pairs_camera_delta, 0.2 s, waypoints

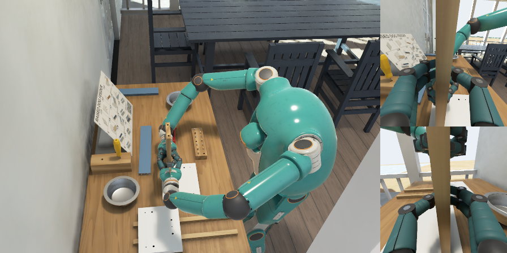R -99 180 1493, 11 69 -72, -99 4 -11, 11, tips 0 -15 145, 12 14 146, -12 14 146. L -93 124 1420, -11 -68 73, 99 -5 10, 11, tips 0 13 145, 12 -15 146, -12 -15 146. Base. Camera 1283, 4 -73 -68

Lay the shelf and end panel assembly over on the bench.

R: position x=-2 y=-14 z=-13 rotation rx=-0.3 ry=-0.5 rz=-0.5 grip=-10 thumb thumb_x=+0 thumb_y=+34 thumb_z=-22 index index_x=+0 index_y=-29 index_z=-16 middle middle_x=+0 middle_y=-29 middle_z=-16 | L: position x=+1 y=-13 z=-13 rotation rx=+0.1 ry=+0.0 rz=+0.2 grip=-11 thumb thumb_x=+0 thumb_y=-34 thumb_z=-23 index index_x=+0 index_y=+31 index_z=-16 middle middle_x=+0 middle_y=+29 middle_z=-15 | base forward=+0 left=+0 turn_left=+0.0
